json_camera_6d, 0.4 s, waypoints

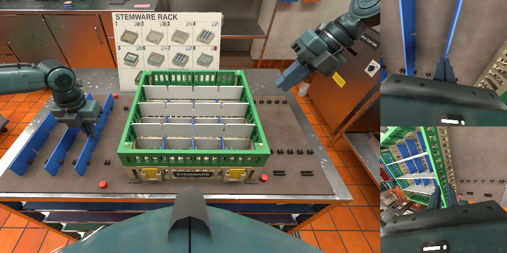R 245 -111 491, -50 57 65, 86 34 37, 15. L -308 23 586, 0 67 74, 100 1 0, 2. Base. Head 0 48. Camera 505, 0 -67 -74
{"right": {"position": [0.245, -0.111, 0.491], "rotation": [0.008, -0.745, 0.667, 0.864, 0.341, 0.370], "gripper": 0.015}, "left": {"position": [-0.308, 0.023, 0.586], "rotation": [0.008, -0.743, 0.670, 1.000, 0.007, -0.004], "gripper": 0.002}, "base": [0.000, 0.000, 0.000], "head": [-0.001, 0.839]}

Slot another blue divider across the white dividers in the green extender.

{"right": {"position": [0.245, -0.111, 0.491], "rotation": [0.008, -0.745, 0.667, 0.864, 0.341, 0.370], "gripper": 0.015}, "left": {"position": [-0.284, -0.060, 0.493], "rotation": [0.008, -0.745, 0.667, 1.000, 0.006, -0.005], "gripper": 0.000}, "base": [0.000, 0.000, 0.000], "head": [0.000, 0.837]}
